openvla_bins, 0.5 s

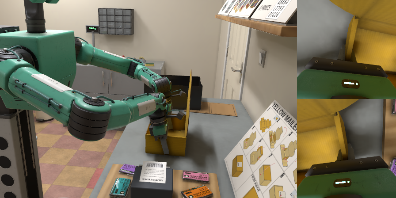R 73 207 1089, 24 93 28, -14 32 -94, 9. L 109 131 1314, 24 93 28, -14 32 -94, 9. Base. Camera 565, 2 -95 -32

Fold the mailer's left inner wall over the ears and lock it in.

128 128 128 128 128 128 21 127 143 133 128 129 128 22 128 128 128
